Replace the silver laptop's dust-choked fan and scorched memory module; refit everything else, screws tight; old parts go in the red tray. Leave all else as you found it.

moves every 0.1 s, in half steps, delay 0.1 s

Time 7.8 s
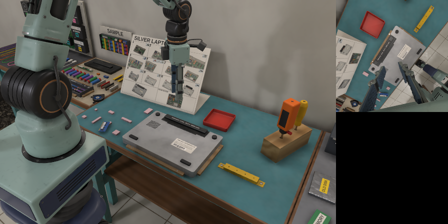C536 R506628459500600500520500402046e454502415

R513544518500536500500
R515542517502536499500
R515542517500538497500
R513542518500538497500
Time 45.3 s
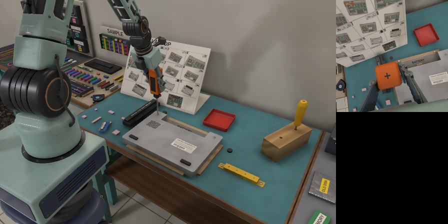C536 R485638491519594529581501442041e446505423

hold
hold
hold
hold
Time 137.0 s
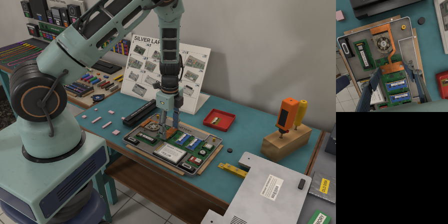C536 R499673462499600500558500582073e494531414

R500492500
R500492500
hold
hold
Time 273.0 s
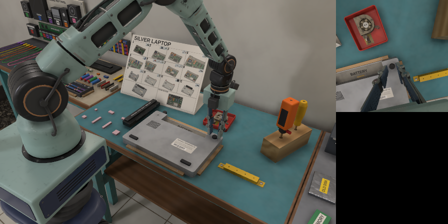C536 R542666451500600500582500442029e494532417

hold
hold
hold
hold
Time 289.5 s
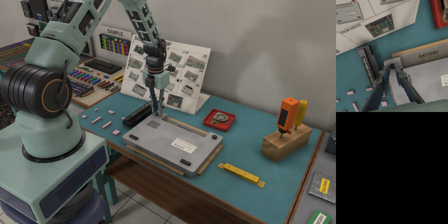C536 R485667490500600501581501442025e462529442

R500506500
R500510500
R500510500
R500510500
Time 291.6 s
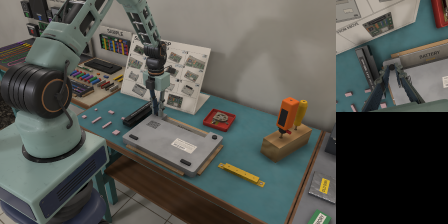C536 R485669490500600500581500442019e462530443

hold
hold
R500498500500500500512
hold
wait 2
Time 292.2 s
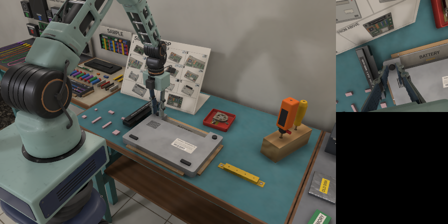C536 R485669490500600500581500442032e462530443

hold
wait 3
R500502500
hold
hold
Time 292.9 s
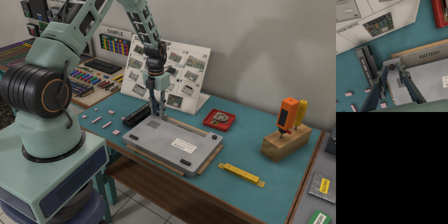C536 R485669490500600500581500442032e462530443

hold
R498480501
R494464505500500500514
R469464515
R443478527
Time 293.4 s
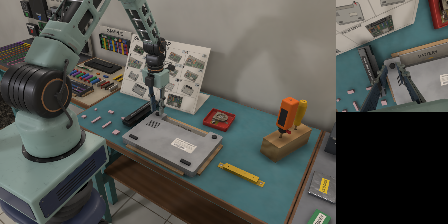C536 R485666491500600501581500442032e461528441

R424490538500500500500
R422498539
R443506527
R466510517
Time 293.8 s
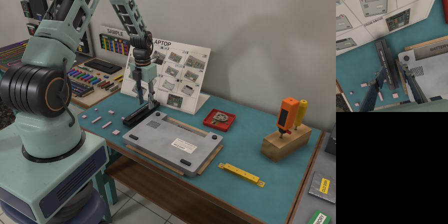C536 R470662498500600501581500442046e452526444

R486506508
R494502502
hold
hold
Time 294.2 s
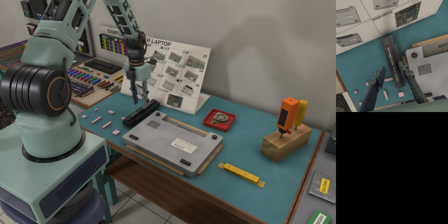C536 R466663500500600500581500442046e449527446

hold
R503514498
R504526495
R502528496
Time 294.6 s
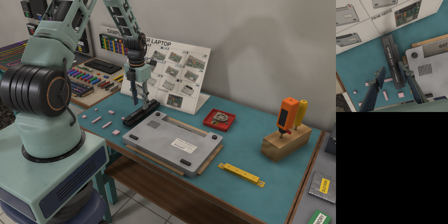C536 R466665499500600500581500442046e449528446

R499522498
R500514500
hold
R500500500
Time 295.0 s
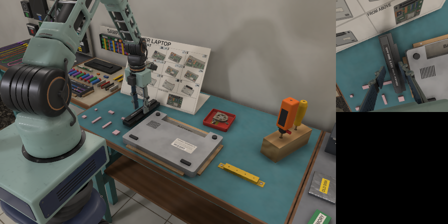C536 R466670499500600500581501442046e450531448

R500500500500502500460
R500500500500502500460
R500500500500500500460
R500500500500500500462
hold
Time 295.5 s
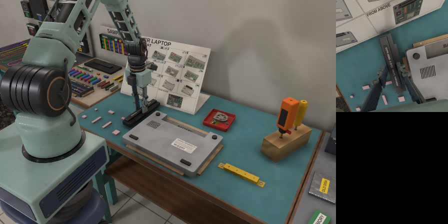C536 R466670499500600500581501441026e450531448

hold
hold
hold
R500480500
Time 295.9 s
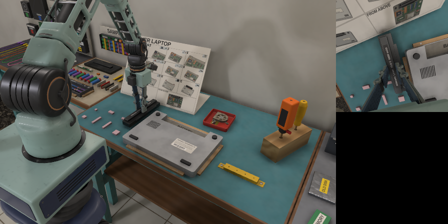C536 R466670499500600500581501441023e450531448

R500460500
R506448498
R513452493500502500500
R520470490500512500500
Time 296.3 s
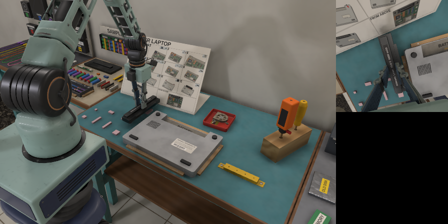C536 R466663499500600501581501441023e449527445

R522486486500524500500
R529496482500532500500
R538496480500536500500
R539498479500536500500
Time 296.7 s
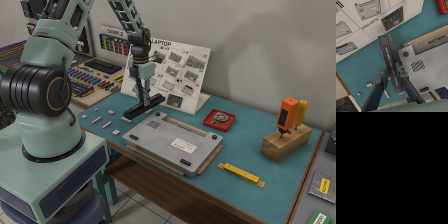C536 R471659496500600501570501429023e450524443

R540498476500536500500
R538496477499536498500
R540496476499536498500
R538498477500536500500
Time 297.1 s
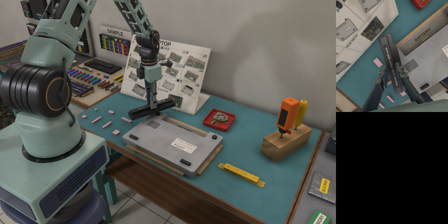C536 R480659491500600501548501413023e453523441

R538498477500534500500
R539496479499534498500
R539496479499536498500
R538498477500536500500
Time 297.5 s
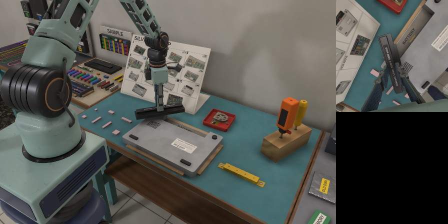C536 R488659487500600500523500403023e455523441

R540498476502536499500
R540496476502536499500
R538496477499536498500
R538498477499536498500
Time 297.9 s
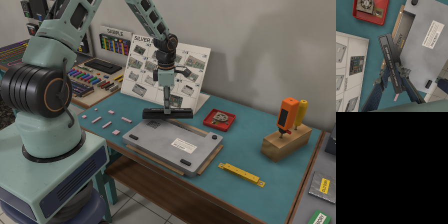C536 R497659482500600501496501400023e458524440

R538498480499534498500
R538496477500536500500
R538498477500534500500
R536498479500534500500
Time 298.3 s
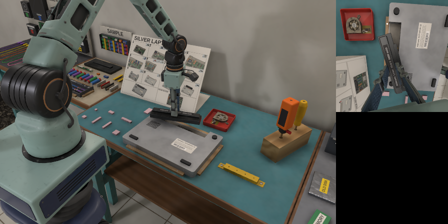C536 R505659477501600500469500405023e460525440

R533498481500534500500
R527498486500528497500
R517502490500520497500
R510508493500510500500
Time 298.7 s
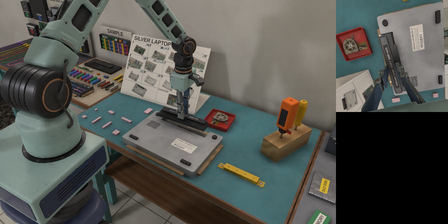C536 R512660473501600500446501416023e462526440

R510512493
R505508496
R500500500500500500500
hold
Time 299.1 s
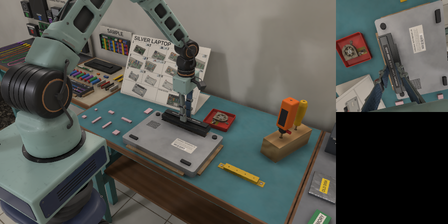C536 R514662472501600500443500418023e464528440

hold
hold
R497500502504500505500
R495502506506502508500
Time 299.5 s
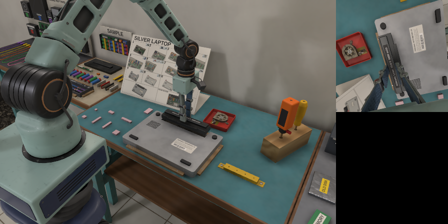C536 R514662472500600500443500418023e464528440

R498508504505502506500
R501514502502500503500
R505512496500500500500
R508506494498500497500
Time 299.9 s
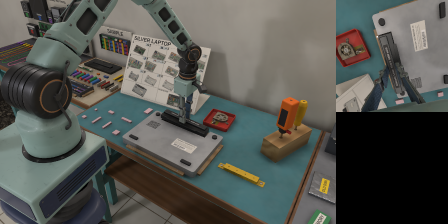C536 R514665473496600503442500419023e468529439

R505504496495500494500
R499508498494500492500
R494514499
R493514497
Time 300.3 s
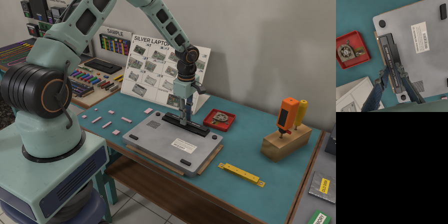C536 R514667472500600500442500419023e466531442

R498508497
hold
hold
R500500500499500498510
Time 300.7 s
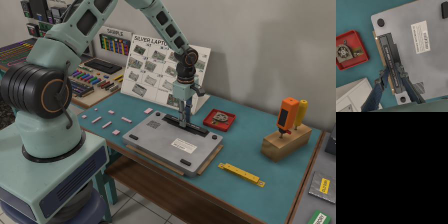C536 R514669472500600500442500419023e466532442

hold
hold
hold
R502492499
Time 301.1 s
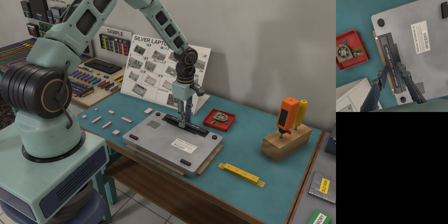C536 R514669472501600500442500419034e465532443

R500486500
R500484500501500502500
R502488499
hold
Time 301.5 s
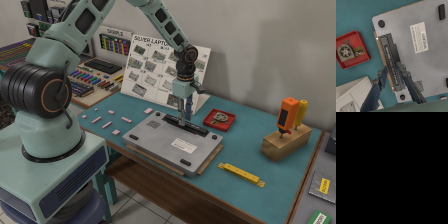C536 R514666472500600500442500419034e465531442

R502498499
R500500500500500500474
hold
hold
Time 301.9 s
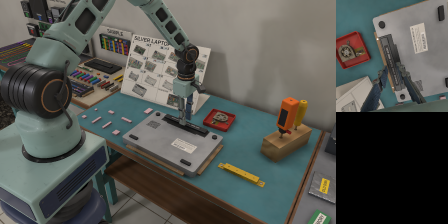C536 R514665472500600500442500419026e465530441

hold
hold
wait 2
R500504500
R500506500
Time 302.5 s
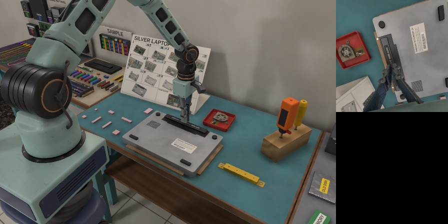C536 R514665472500600500442500419005e465530441

R500508500
R500508500
hold
hold
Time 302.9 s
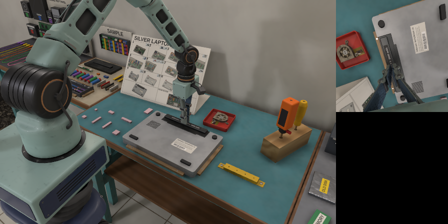C536 R514667472500600500442500419005e466531442

hold
R500512500
R500522500
R500530500
R500536500
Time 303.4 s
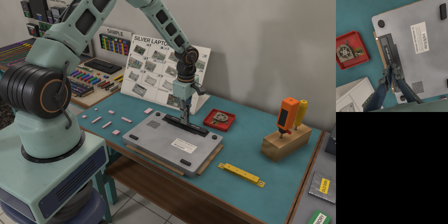C536 R514667472500600501442501419004e466532442

hold
hold
R500526500
R500516500
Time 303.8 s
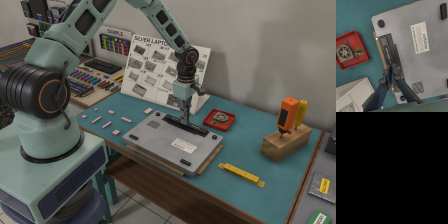C536 R514667472500600501442501419004e466532442

R500510500
R500502500
hold
hold
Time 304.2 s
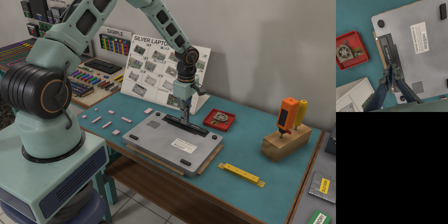C536 R514667472500600500442500419004e466532442

R500502500
hold
R500500500500500500529
R500496500
R500492500
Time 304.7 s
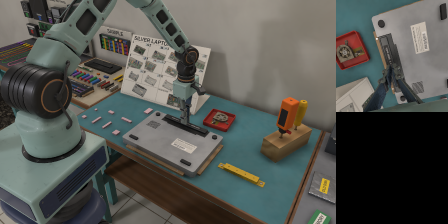C536 R514667472500600500442500419007e466531442

hold
hold
R500504500
R500510500
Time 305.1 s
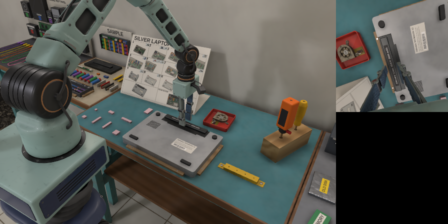C536 R514666472500600500442500419034e466531441

R500512500
R500512500
hold
hold
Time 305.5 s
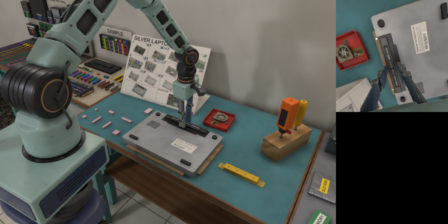C536 R514668472500600500442500419034e466532442

R500500500500500500488
hold
hold
hold
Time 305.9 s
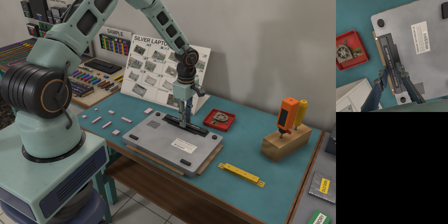C536 R514669472500600500442500419026e466532442

hold
hold
R500498500
hold
hold
hold
hold
hold
R500500500500500500511
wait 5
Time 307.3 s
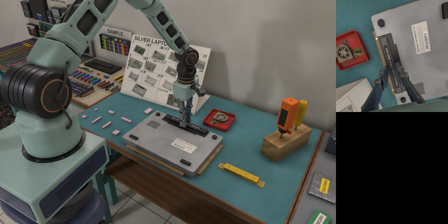C536 R514669472500600500442500418026e466532442

hold
hold
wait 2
R500480500
R498456497500500500540
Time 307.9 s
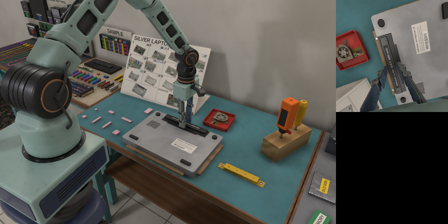C536 R514668472500600500442500419035e466532442

R492428486500500500540
R484412475498500501540
R479408471500500500540
R478422469500500500540
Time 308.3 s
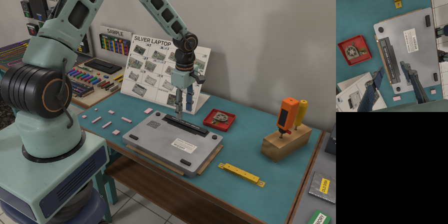C536 R513655469500600500442500419058e461522437

R484444477498500501529
R489466485
R495486494
R499496498
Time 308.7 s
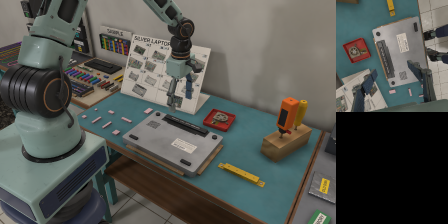C536 R509641464500600500442500418101e455512429

hold
hold
hold
hold
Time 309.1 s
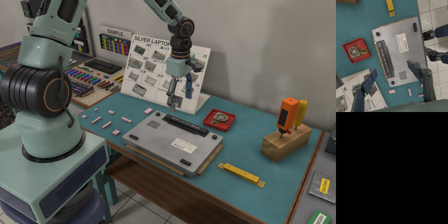C536 R509641464500600500442500418101e455512429

hold
hold
hold
hold
